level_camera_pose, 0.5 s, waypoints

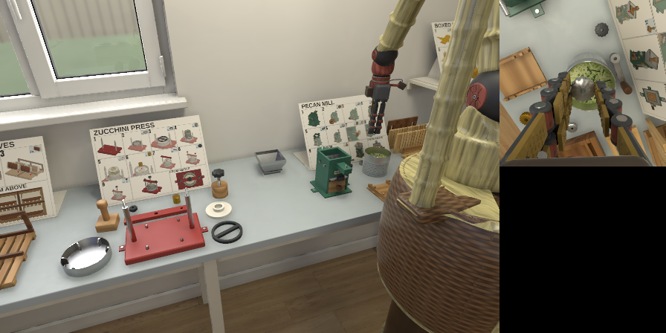R 477 478 1167, 1 100 1, 4 -1 100, 28. Base. Camera 690, -2 48 88, 100 4 0
R619619542501600501504499600028 B500500500

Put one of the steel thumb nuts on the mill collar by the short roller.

R580621536500600501462499592016
